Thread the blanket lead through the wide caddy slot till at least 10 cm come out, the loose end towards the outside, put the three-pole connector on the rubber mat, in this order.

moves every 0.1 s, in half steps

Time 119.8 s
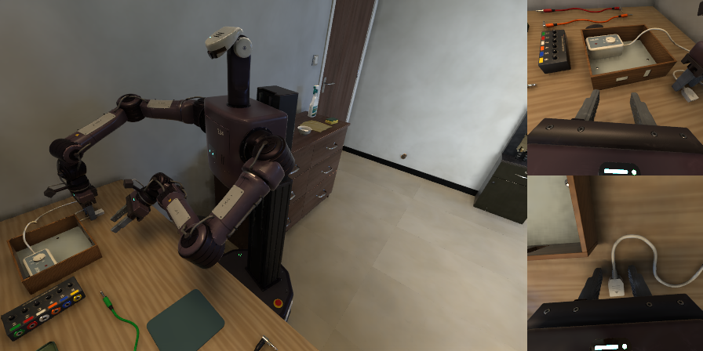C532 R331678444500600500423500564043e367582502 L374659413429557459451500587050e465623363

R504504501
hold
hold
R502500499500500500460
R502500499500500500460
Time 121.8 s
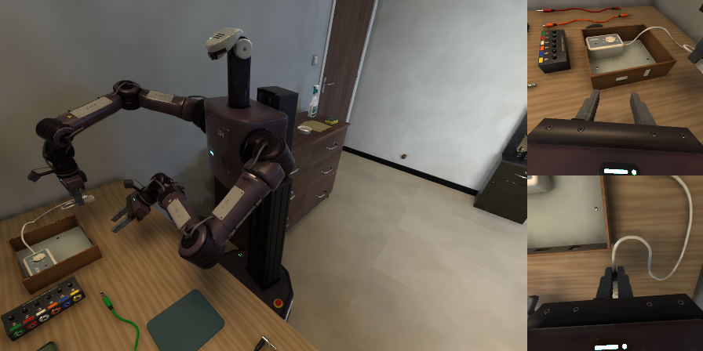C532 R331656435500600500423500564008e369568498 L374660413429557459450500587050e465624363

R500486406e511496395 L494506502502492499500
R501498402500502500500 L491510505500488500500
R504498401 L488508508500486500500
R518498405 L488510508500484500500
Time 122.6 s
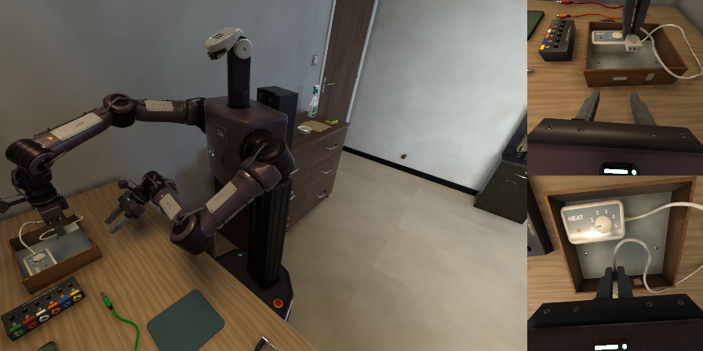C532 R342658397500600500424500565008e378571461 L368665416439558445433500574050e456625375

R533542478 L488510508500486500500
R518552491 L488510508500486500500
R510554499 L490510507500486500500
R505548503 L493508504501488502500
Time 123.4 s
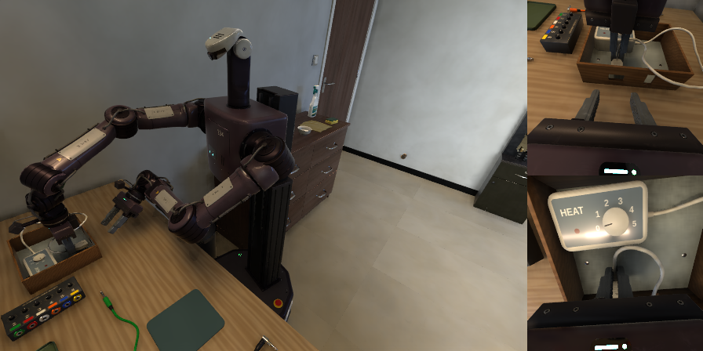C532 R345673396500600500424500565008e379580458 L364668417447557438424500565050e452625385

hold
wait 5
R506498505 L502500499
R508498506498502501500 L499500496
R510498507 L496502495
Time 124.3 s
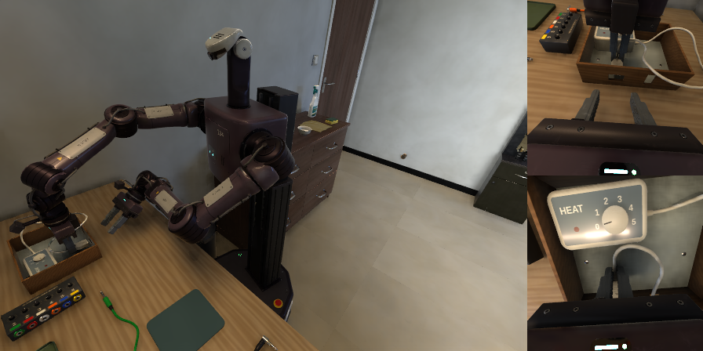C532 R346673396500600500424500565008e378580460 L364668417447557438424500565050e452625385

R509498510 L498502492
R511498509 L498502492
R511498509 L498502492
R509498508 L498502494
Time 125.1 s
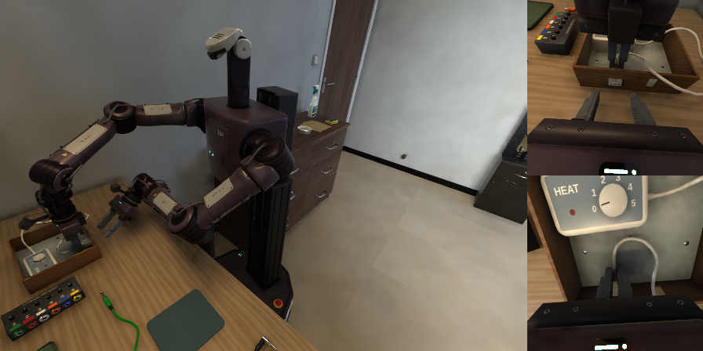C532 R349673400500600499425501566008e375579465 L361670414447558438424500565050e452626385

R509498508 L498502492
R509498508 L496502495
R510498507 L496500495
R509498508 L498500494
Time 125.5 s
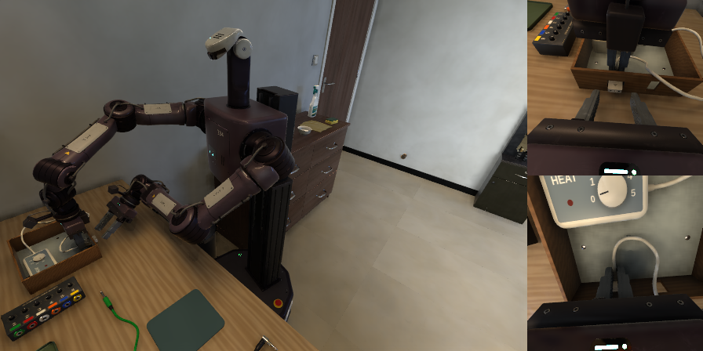C532 R350673401500600499424501566008e374578468 L360670413447558438424500565050e452626385

R509498510 L498502492
R509498510 L498502492
R510498507 L496502495
R510498507 L496502495
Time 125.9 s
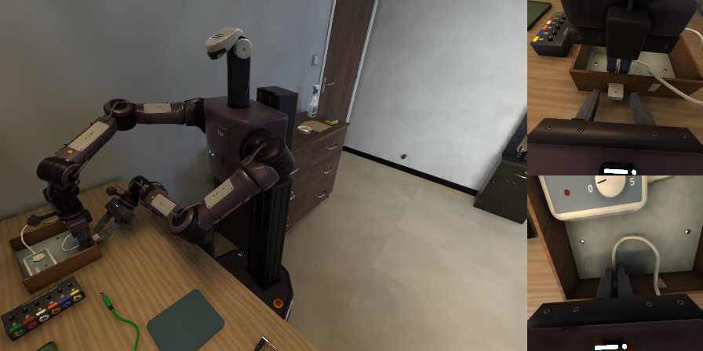C532 R352673403500600499425501566008e373578470 L359671412447558438424500565050e453627385

R510498507 L498500494
R508498506 L498500494
hold
R502498501
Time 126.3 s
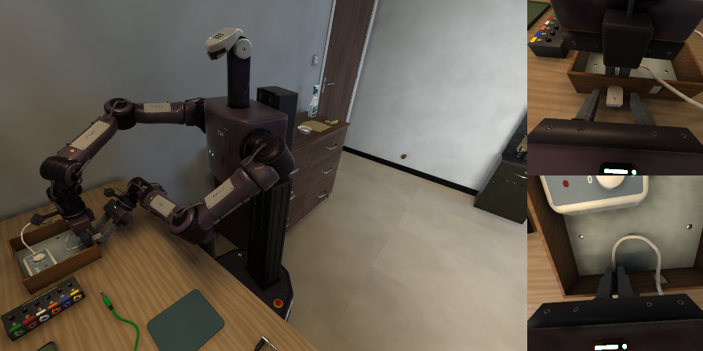C532 R353673404500600499425501566008e372578472 L358672411447558438424500565050e453627385

hold
hold
R502498501501500502500
L504498499500500500460
L504498499500500500460
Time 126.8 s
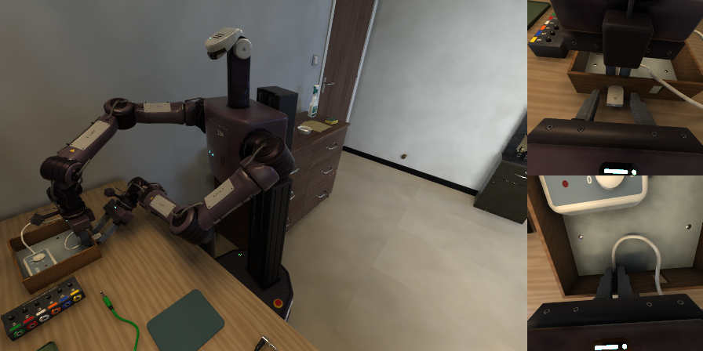C532 R353673404500600500424500566008e372577472 L358672410447558438424500565050e453627385

L502498499500500500460
L502498501500500500460
L502498501500500500468
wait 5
R504498501500500500523
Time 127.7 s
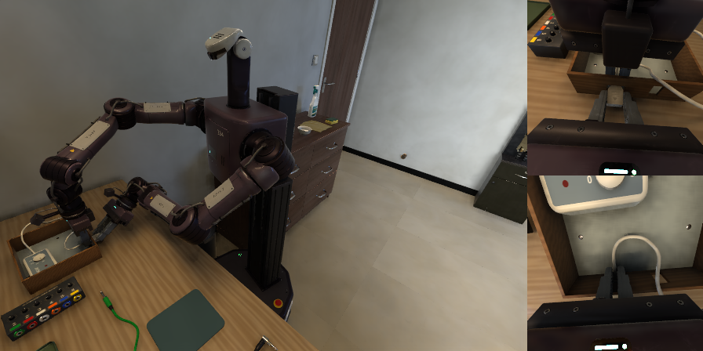C532 R353673404500600500424500565008e372577472 L358672411447558438424500565025e453627385

hold
hold
hold
hold
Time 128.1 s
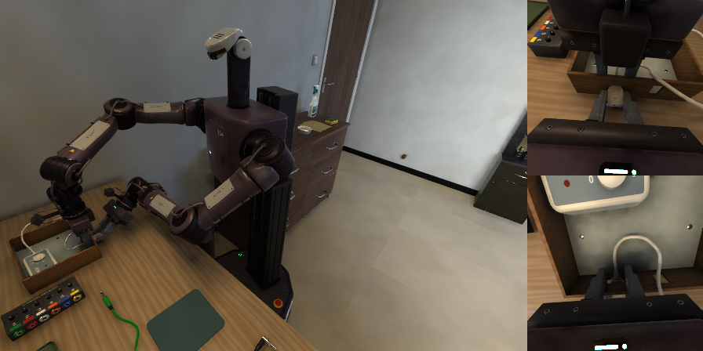C532 R353673404500600500424500565030e372577471 L358672411447558438424500565025e453627385

hold
R501486502 L510498505
R500466500 L520498519
R501444498 L531496528500502500500
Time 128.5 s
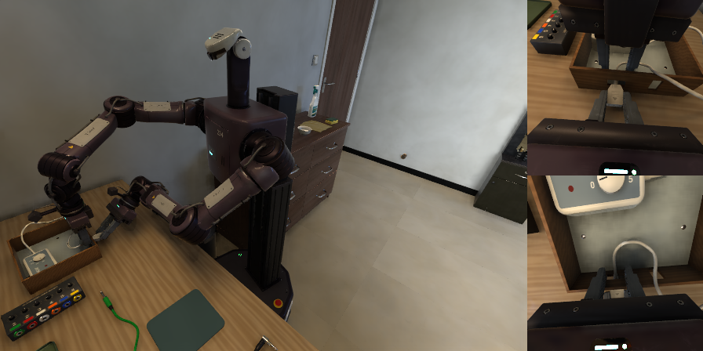C532 R352669404500600500424500565031e372576472 L361672414447558438424500565025e453627385

R501430496e508460491 L541496532502504499500
R499424496e512448490 L552494527503508497500
R497424497e512452492 L565492523505516494500
R492430500499500502500e506468507 L573490508505520494500
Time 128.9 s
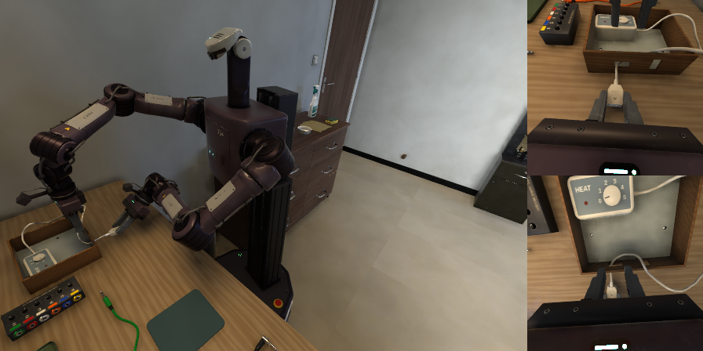C532 R351653404499600499424500565031e374565472 L373670419443561445431500572025e456627379

R484440503494502508500 L575492484503520495500
R475454507487504514500 L570496461501518498500
R473466508481504520500 L565498446501518498500
R471472508476506524500 L562498440501516498500e567482422
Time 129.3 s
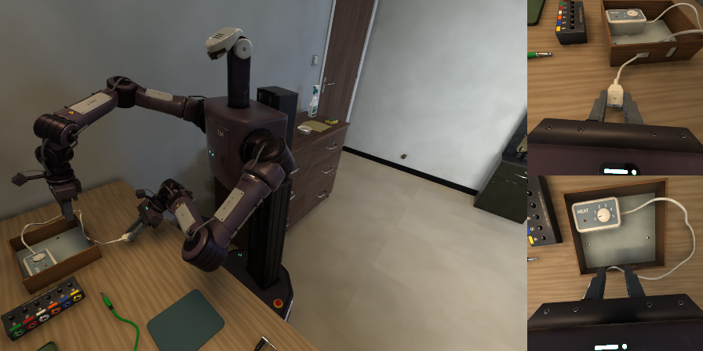C532 R345644405487598488426498568031e372561482 L387670410437563455442500582025e467625362

R471474508474506524500 L563498438499516498500e573478429
R468476511476506524500 L563498438499516498500
R466476512476506526500 L565500437499514498500
R467474510476506526500 L568500434499514498500
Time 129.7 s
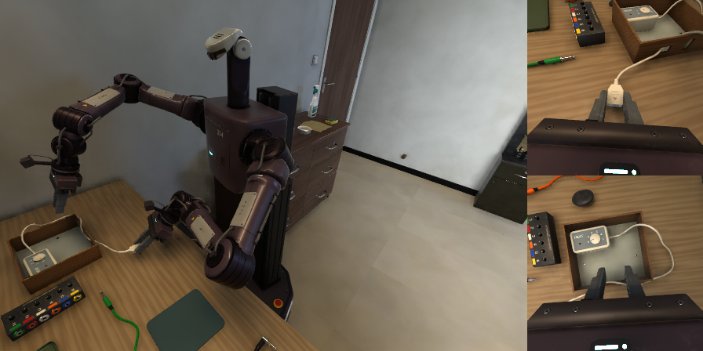C532 R337638407468590471430498571031e370561498 L400669397432564464454500589025e485619346

R468474511476506526500 L568500434499514498500
R466474512474506526500 L566500435499514498500
R467474514474504526500 L569502436499514498500
R467476514476504526500 L569502436499514496500
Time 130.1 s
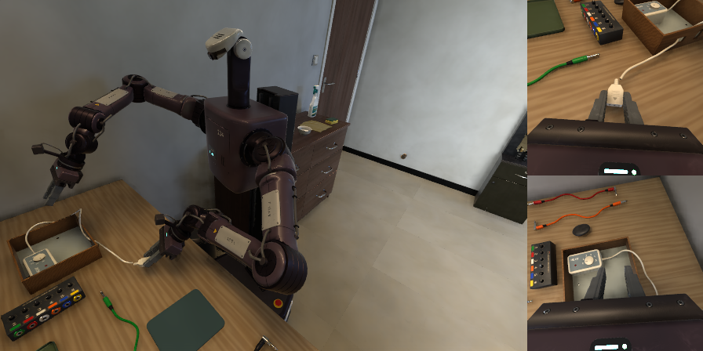C532 R329633410450575457433499574031e371564512 L414669383428564474466500594025e512610338

R468474513476506524500 L568502434499514496500
R470474513478506523500 L568502434499514498500
R472478512481504520500e508512535 L565502437499516498500
R482486509486504515500 L566504435499516498500
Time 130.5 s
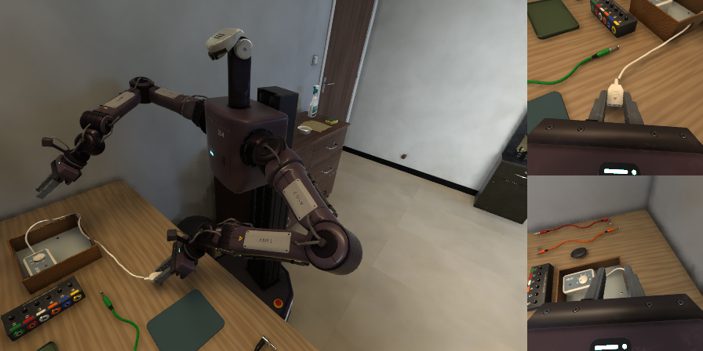C532 R323628413438559449436500577031e372568522 L427669370426565483478501598025e537596340

R495490504 L568502432501514498500
R502496499 L570502432501514496500
L570504432499514496500
L576506424496512495500
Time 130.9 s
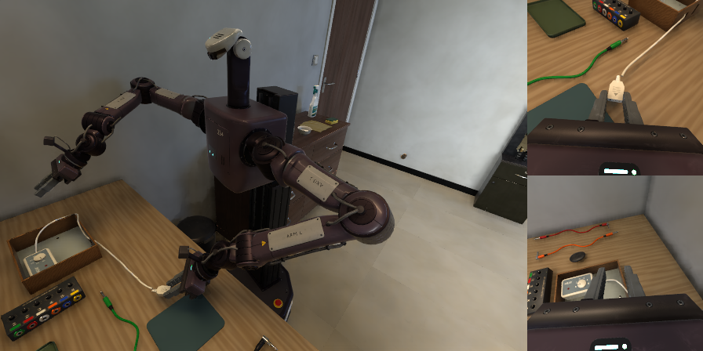C532 R322628413436557448437501578031e373568523 L440669357425566494492500600015e554583348

L580506418498510492500
L557506444501514498500
L525508472
L505504494
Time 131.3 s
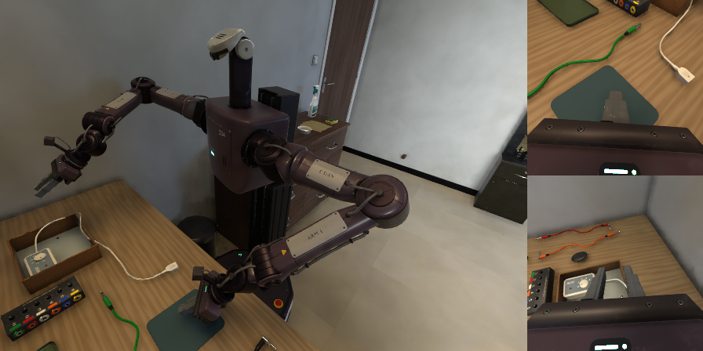C532 R323627412436557448437500577031e373568523 L451670347425567499499500600000e561576354

hold
hold
hold
R506512515500494500470 L486498517501496502540
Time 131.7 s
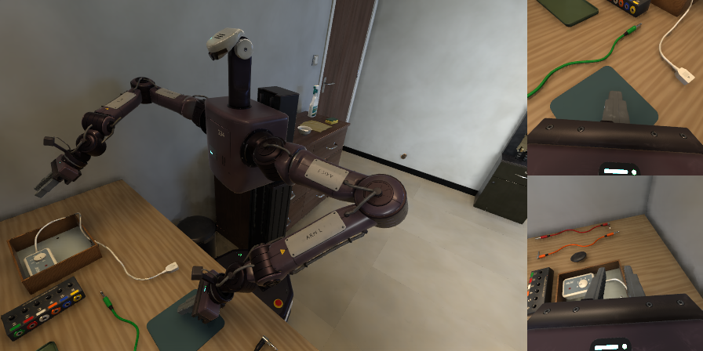C532 R323628413437557448436500577031e373568523 L450670347426567498498500600000e561576354

R509528531500486500500 L468498534499490502540
R510544549500480500500 L454498555499484502540
R512554561500474500500 L445496570499480502540
R515560566498470501500 L449496582499476504537
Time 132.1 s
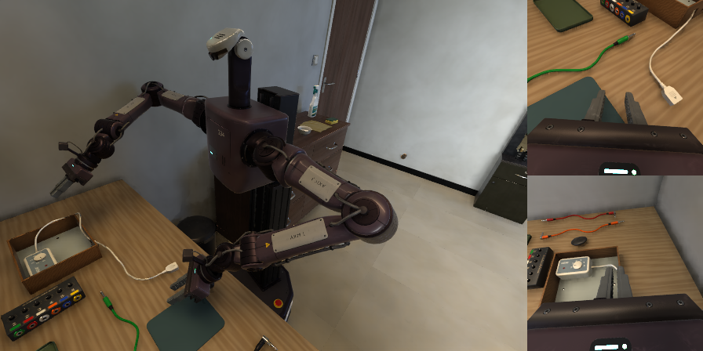C532 R325639424446558438424500565000e378575536 L439669360425565489485500599039e555582348

R517560564498470501500 L457496588498476507500
R516560556500472500500 L471498586497478505500
R514558548500474500500 L482498580499480504500
R513558538500474500500 L487502570499482504500
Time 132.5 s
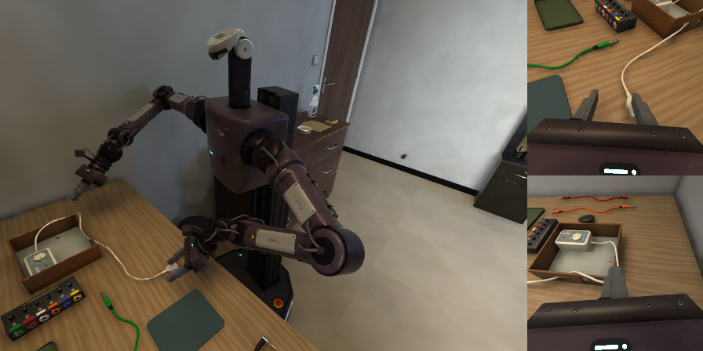C532 R328652435461557428412500548000e385581548 L433669379425562476470500595054e539599341

R512556526500476500500 L491506561499484502500
R509558516500480500500 L496514545501486502500
R507560508500480500500e485516484 L499524525e467552516
R507554504500480500500 L501530510e485534519
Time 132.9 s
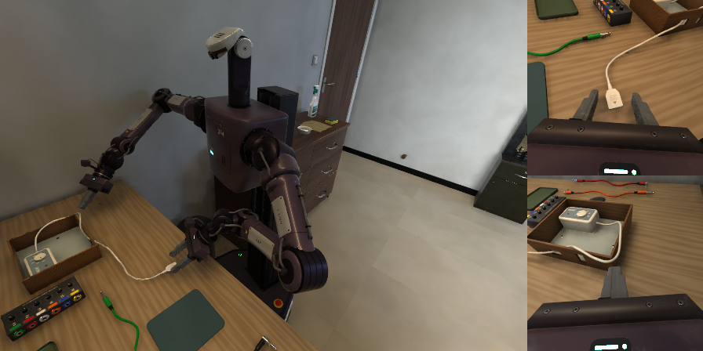C532 R329665439473557423406500533000e385584547 L432673387427562471463500593054e526619345

R509546502500484500500 L501530504498498501500
R504528499500490500500 L502522499
R502510499
L502500499
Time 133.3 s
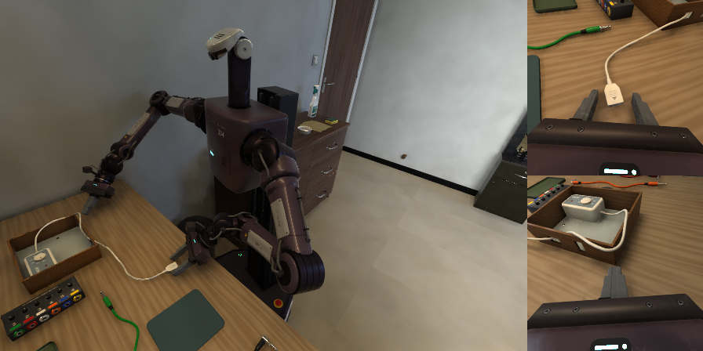C532 R330671439478557421404500527000e382586544 L431677387427562470462500593054e525622346

hold
hold
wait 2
R501498498
hold
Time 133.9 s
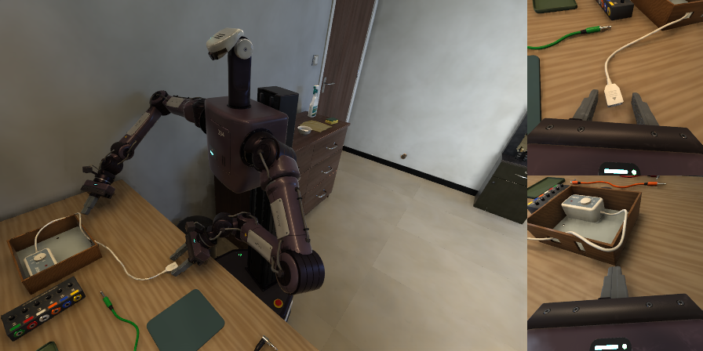C532 R330671438478557421404500527000e382586544 L431677387427562470462500593054e525623346

R501498498
hold
hold
R499498490 L500500500500500500460
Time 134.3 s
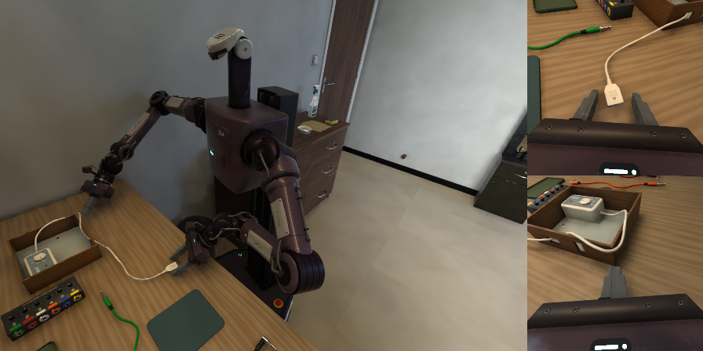C532 R330671438478557421404500527000e382586543 L431677387427562470462500593054e525623346

R496498478 L498500499500500500460
R496498472 L498498499500500500460
R495496476
R498490486 L502500501
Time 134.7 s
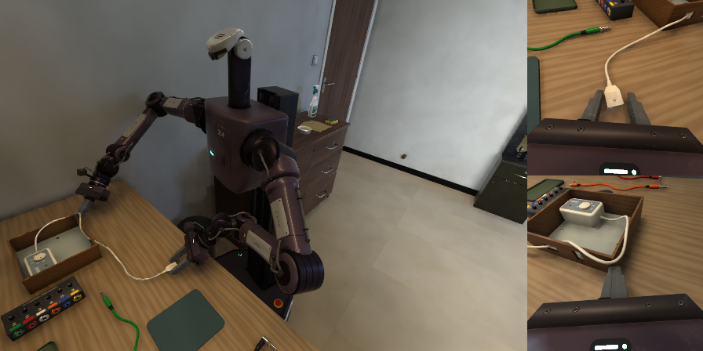C532 R328671433478557421404500527000e380587540 L431677387427562470462500593033e524622346

R500482494 L503500503501500502461
R501478498
R501474498
R501476496
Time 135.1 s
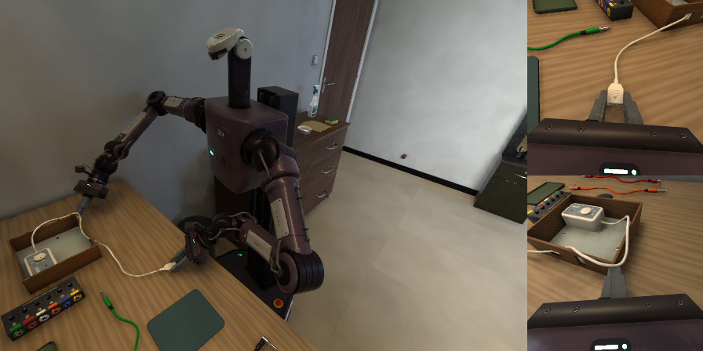C532 R328667433478558421404500527000e380586541 L431677387427561470462500593025e524623346

R500478494
R499476490
R500478487
R503492495 L504498499
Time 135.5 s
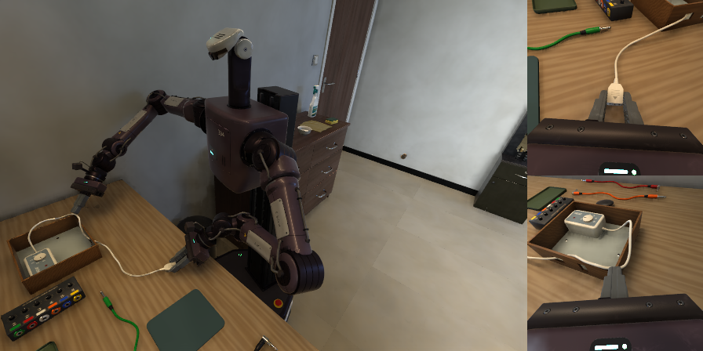C532 R328663431478557421404500527000e380585541 L431677387427561470462500593025e524623346

hold
R502498499
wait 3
R502498501 L501500502
L501500504
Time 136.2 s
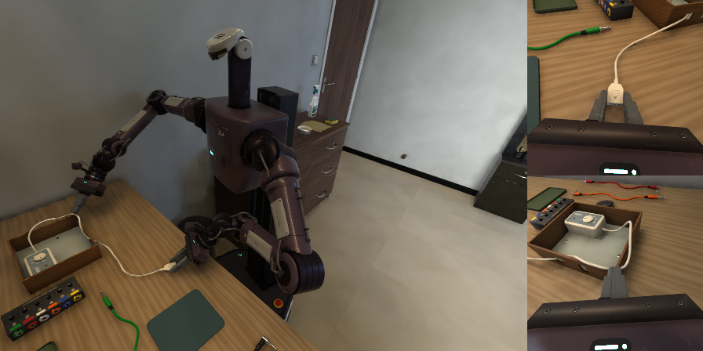C532 R328663431478557421404500527000e380585541 L431677387427561470462500593025e524622346

hold
hold
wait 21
L501496498
L509484487500504500500
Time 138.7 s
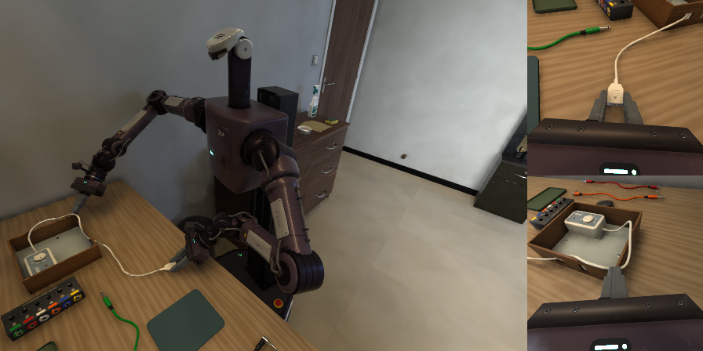C532 R328663431478557421404500527000e380585541 L431677387427562470462500593025e524623346

L515470473500508500500
L522472462500508500500
L528480454500508500500
L531488449500510500500
